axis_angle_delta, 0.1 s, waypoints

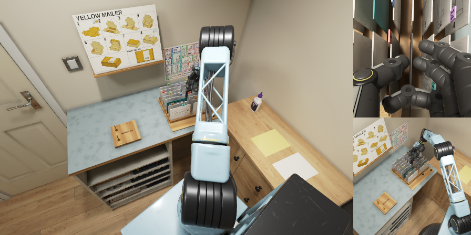R 656 -522 133, 17 45 -88, 94 -33 2, 5, tips 0 -17 176, 30 19 178, 0 12 177, -30 -25 119. Camera 0 154 905, 51 -41 -76, -63 -78 0

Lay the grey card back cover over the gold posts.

position: -0.1 0.0 -0.2; rotation: 0.31 0.94 -0.16 0.4; gripper: 0.1; thumb: 0.0 0.7 -0.2; index: 0.0 0.0 0.0; middle: 0.0 -0.5 -0.2; ring: 0.0 0.0 0.0
